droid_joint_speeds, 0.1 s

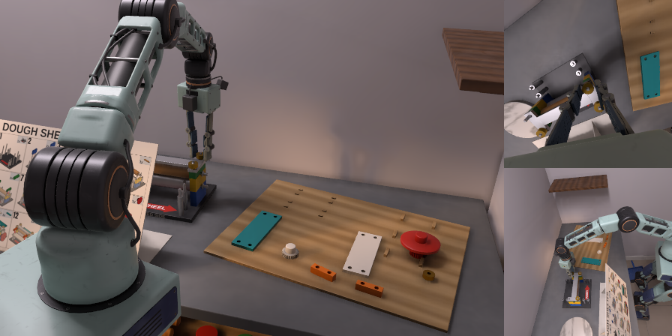R joints -20 58 -1 56 0 65 20, 649 222 951, 0 0 -100, -1 -100 0, 31. Torso joints 408. Base. Camera -392 -474 1509, 80 41 -44, 47 -88 2

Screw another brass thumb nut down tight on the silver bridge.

[0.21, -0.02, 0.39, 0.06, -0.33, -0.06, -1.78, 0.77, 0.000, 0.000, 0.000, 0.00]
